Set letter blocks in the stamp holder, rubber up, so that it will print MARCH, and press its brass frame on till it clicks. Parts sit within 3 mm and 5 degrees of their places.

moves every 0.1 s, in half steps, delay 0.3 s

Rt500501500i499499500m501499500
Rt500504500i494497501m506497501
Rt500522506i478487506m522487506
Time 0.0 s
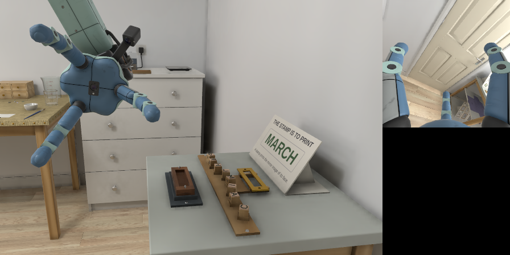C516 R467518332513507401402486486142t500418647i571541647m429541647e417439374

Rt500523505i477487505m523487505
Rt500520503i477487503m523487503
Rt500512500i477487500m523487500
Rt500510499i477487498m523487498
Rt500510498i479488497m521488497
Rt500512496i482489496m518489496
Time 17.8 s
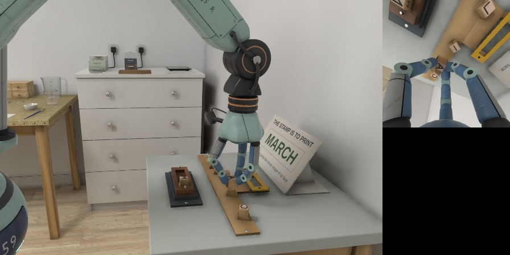C516 R524569396501600500599499516010t500472646i505502647m495502646e459452380

R422504546
R434514537t500513495
R460520523
R484522509
R495514502
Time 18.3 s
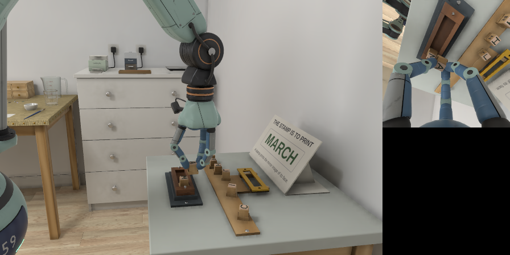C516 R504567408501600500599499515010t500472646i505502646m495502646e448442384

R499504502
hold
hold
R501502498
R502504496
R501506494
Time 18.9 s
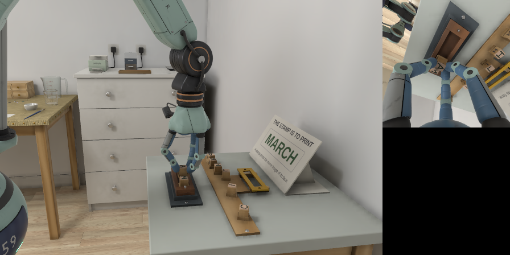C516 R499571411500600500599500515010t500472646i505502647m495502646e447442386

R501508494
R500510496
R499512497
R501512498
R501510498
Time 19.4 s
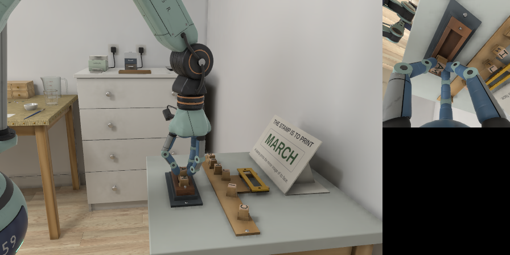C516 R499573410500600500599500515010t500472646i505502647m495502646e448443386

R501510498
hold
hold
hold
hold
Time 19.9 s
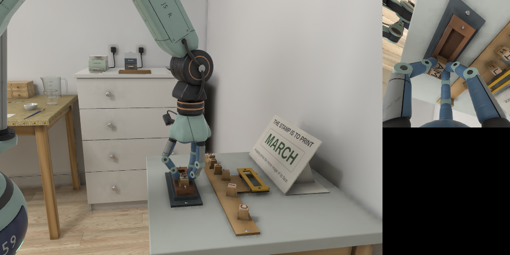C516 R499576410500600500599500515010t500472646i505502646m495502646e450444386

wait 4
Rt500495500i503503500m497503500
Rt500491500
R498500499t500491500i503503500m497503500
Rt500495500i503502500m497502500
Rt500500501
hold
hold
hold
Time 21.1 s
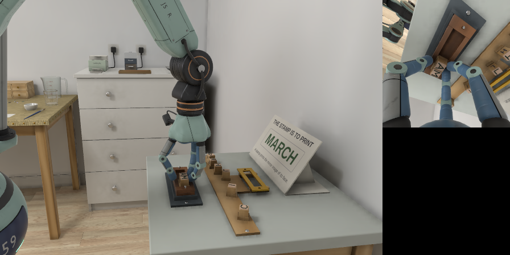C516 R499576410500600500599500515021t500463646i508505646m492505646e450444386

hold
R502490501
R505476503
R514464517
R524462539499500502500
R539478562
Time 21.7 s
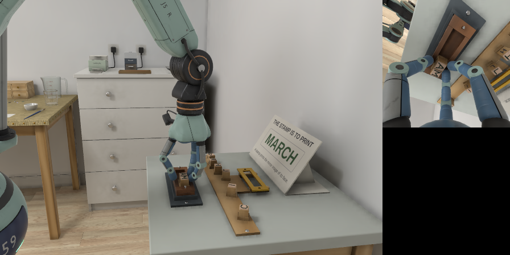C516 R499575410500600500599500515023t500464647i510506647m490506646e449444386

R547500581500498500500
R550512587500496500500
R550516587
R545518580
R539518570502498501500
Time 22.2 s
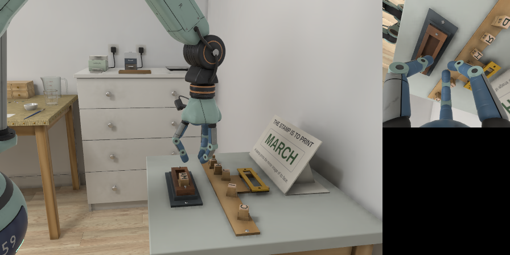C516 R507568422500600500599500515023t500464647i510506647m490506646e451446391

R528514549
R516510529
R507504513501500498500
hold
hold
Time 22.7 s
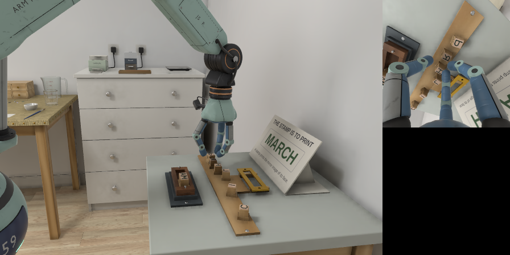C516 R518572440498600500598502517023t500464647i510506647m490506646e460459403

hold
R502506501
R502512501501500498500
R499520502499500497500
R499526502499498497500
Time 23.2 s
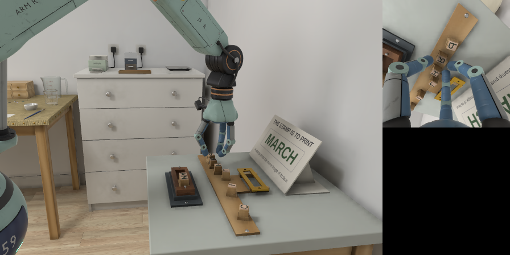C516 R519573443499600500598501517023t500464647i510506647m490506646e460461403

R499524502
R500516500
hold
hold
R500500500
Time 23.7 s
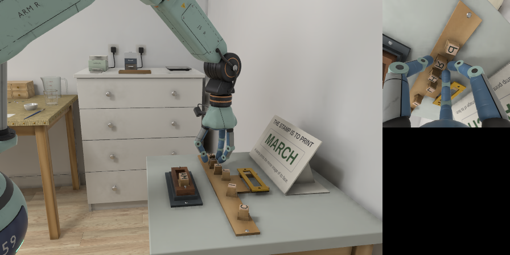C516 R519579443500600500598500518023t500464647i510506647m490506646e461463405

hold
Rt500505500i496498500m504498500
hold
Rt500505500i496498500m504498500
Rt500505500i496498500m504498500
Rt500505500m504498500
Rt500502499i496498498m504498498
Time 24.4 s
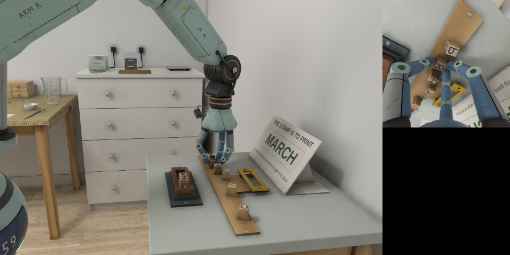C516 R519579443501600500598499518019t500467647i509505647m491505647e462463405

R500498500t500507497i490494493m510494493
R500488500t500513495i483491488m516491488
R498474499t500514495i482490487m518490487
R493454492t500515495
R485440478500502500500
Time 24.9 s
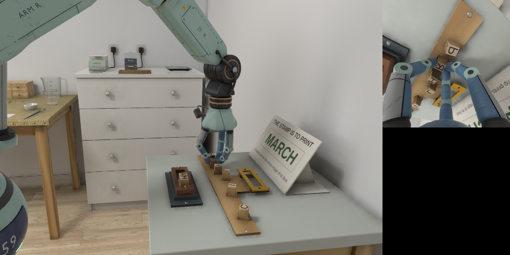C516 R519579443501600500598500518012t500471646i506503647m494503647e461463405

R465454451
R447478430499502502500
R441492420499502502500
R440496419499504502500
R444504424
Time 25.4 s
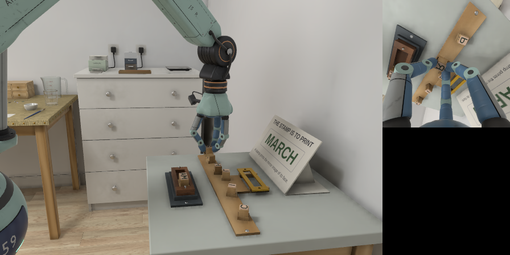C516 R514568436501600500599499517010t500473646i505502646m495502646e456454399

R452514437
R469520460
R487522482
R498516495
hold
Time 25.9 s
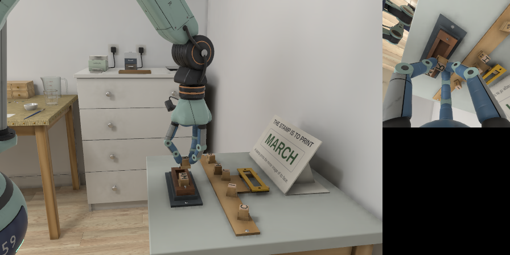C516 R499569417500600500599500515010t500473646i505502646m495502646e447442389

hold
hold
R500502500
R500506496501502503500
R501508494503502504500
R500508496503502504500
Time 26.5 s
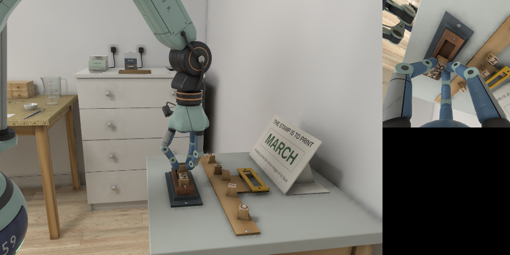C516 R498571416500600500599500515010t500473646i505502646m495502646e448443388

R499510497
R501512498
R501512498
R501510498
R499508497
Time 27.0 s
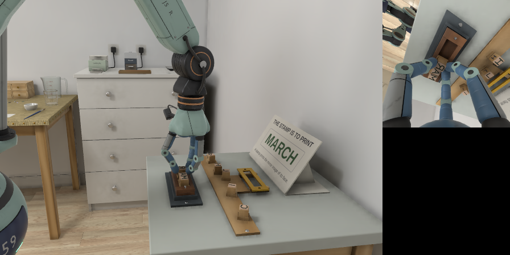C516 R498574414498600501599502514010t500473646i505502646m495502646e449444388

hold
hold
Rt500494500i499500499m500501499
Rt500493499i503503500m496503500
Rt500493499i504503500
Rt500493499m497502500
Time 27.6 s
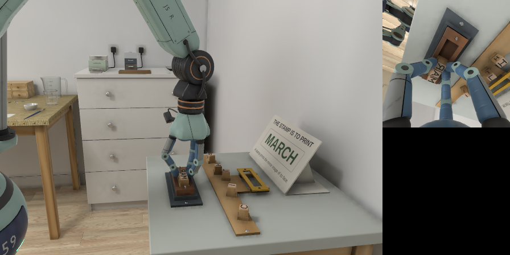C516 R498576414498600501599502514010t500473646i505502646m495502646e450445388

Rt500497501
Rt500500501
hold
hold
hold
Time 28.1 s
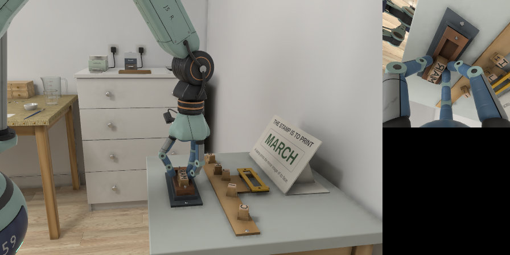C516 R498576414498600501599502514023t500463646i510505646m490505646e451445388

R502490501
R504478497
R516464488500502500500
R530458475500506500500
R545474456500512500500
R559494439498520499500
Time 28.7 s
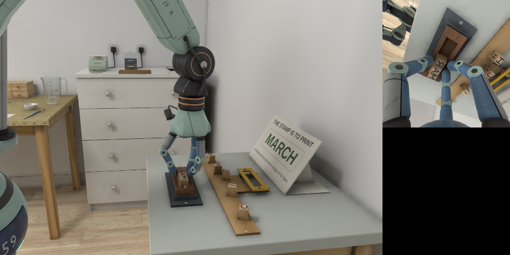C516 R498574414498600501599502514023t500464646i510506646m490506646e449444388

R565506431498522499500
R566510429498522499500
R566512429497524496500
R564514433497522496500
R559514439499518497500
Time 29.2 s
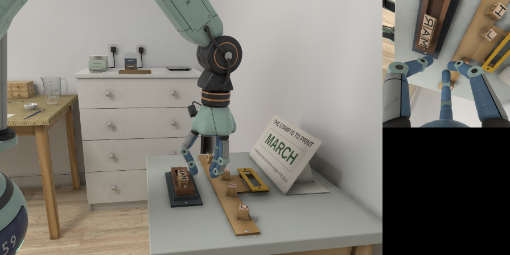C516 R513569399498600501600502499023t500464646i510506646m490506646e452445382

R552514447499516497500
R536512463498510499500
R521508478
R508504490
hold
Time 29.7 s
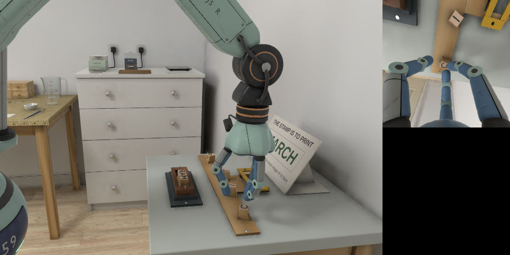C516 R528573382500600500598501481023t500464646i510506646m490506646e461453375

R500500500
hold
hold
R500506500
R500512500
R501520498
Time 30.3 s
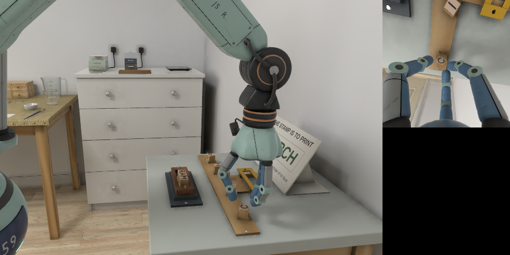C516 R530573380500600500598500480023t500464646i510506646m490506646e463455374

R501526498501502498500
R500524500
R500514500
R502506501
hold
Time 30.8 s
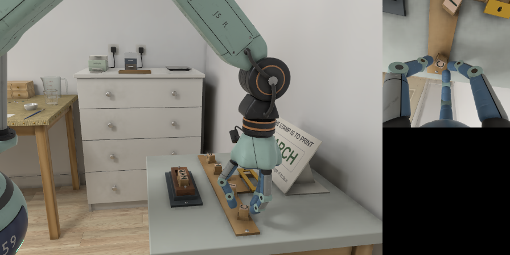C516 R530577380500600500598500480023t500464646i510506646m490506646e465457374

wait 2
Rt500504500i496498500m504498500
hold
Rt500504500i496498500
Rt500504500i496498500m504498500
Rt500504500m504498500
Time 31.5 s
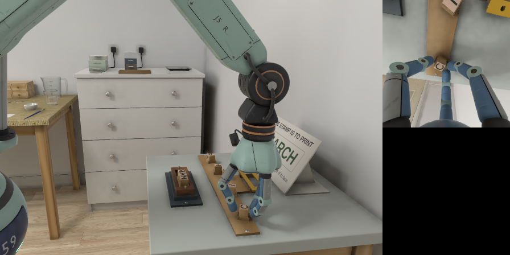C516 R530579380500600500598500479019t500466646i508505647m492505646e465458374

R500498500t500504500
R500490500i494497496m505497496
R499478502t500508497i487493492m512494492
R495456504t500513495i482490487m517490487
R488442514499496502500t500514494i481490486m518490487
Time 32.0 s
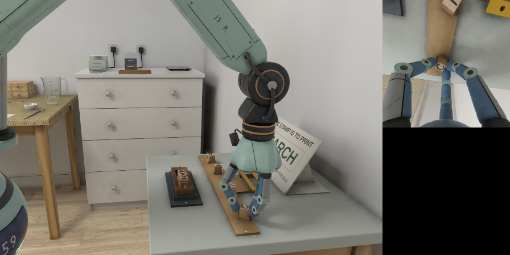C516 R530579380500600500598500479013t500471647i507504648m493504648e465458374

R468454537499490502500i481489487m519490488
R448478561500484500500
R440490572500480500500
R436496574500480500500m518490487
R437498573499480502500
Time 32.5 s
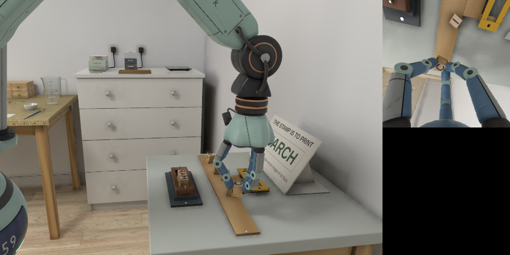C516 R526568385500600500599500484010t500472646i505502647m494502646e459451375

R437496573499478502500
R437498573502478501500
R439498574502480501500
R446506564502484501500
R455516553502490501500
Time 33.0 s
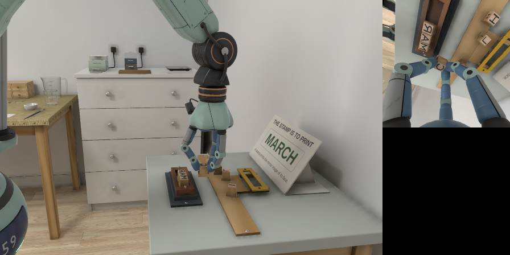C516 R509567406501600499600500504010t500472646i505502647m495502647e450444383

R473522533
R488522514
hold
R500504500
R500500500500498500500
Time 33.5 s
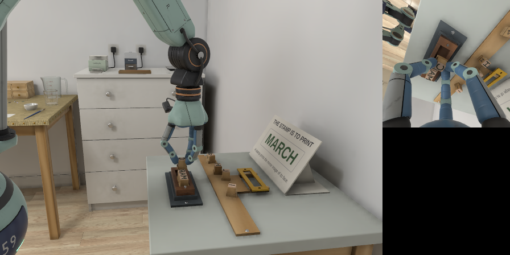C516 R498570420500600500599500514010t500472646i505502647m495502647e447443390

hold
R501502498
R500504496
R500506496502500501500
R500510496
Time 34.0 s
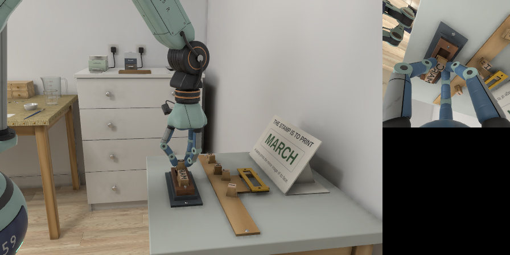C516 R497571420500600500599500515010t500472646i505502647m495502647e447443390

R500510496502502501500
R499510497
R501510498
R501510498
R501510498
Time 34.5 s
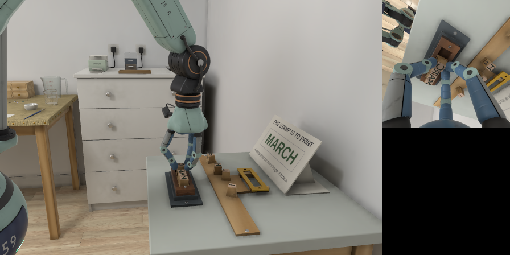C516 R497574419500600501599500514010t500472646i505502647m495502647e448444390

hold
hold
R500500500
hold
hold
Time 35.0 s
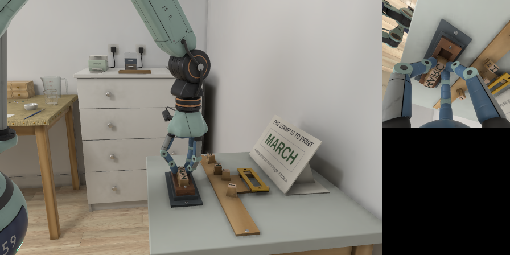C516 R497575419500600501599500514010t500472646i505502647m495502646e450445390

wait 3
Rt500494500i503503500m497503500
Rt500491500
Rt500491500i503503500m497503500
Rt500496500i503503500m497503500
Rt500500501
Rt500502501
hold
hold
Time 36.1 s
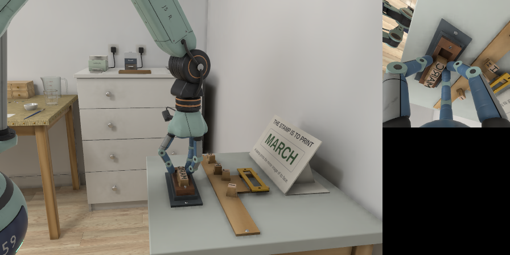C516 R497576419500600501599500514022t500463646i509505647m491505646e450445390

hold
R500488500
R505476503
R521466512
R541464525500504500500
R563484539498508499500
